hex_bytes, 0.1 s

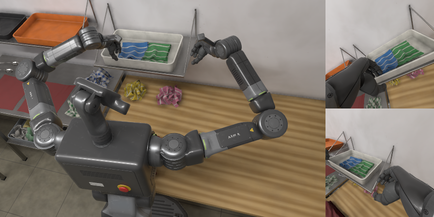R 52 797 907, -57 82 10, 6 -7 100, 32, tips 15 23 124, 21 70 125, 4 70 125, -13 70 122, -28 73 109. L -291 808 984, 10 99 7, -15 9 -98, 30, tips 15 -24 125, 21 -69 125, 4 -69 125, -13 -70 122, -27 -72 110. Base. Camera 1293, -8 78 63, 99 10 0

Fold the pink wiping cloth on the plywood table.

81F8198178077F3804ACA8008008008008008008008008008008008008008008007D67EC80A7F980D7FEB168008008008008008008008008008008008008008008007A27927E3
